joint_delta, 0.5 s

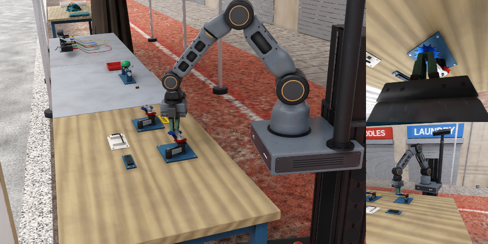R joints 14 30 110 0 40 89, 477 -106 79, 0 0 -100, -97 23 0, 8. Torso joints 524. Base. Camera 547 1387 698, -6 -93 -37, -100 8 -4

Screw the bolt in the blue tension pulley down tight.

R500499500500501500515 B500500500
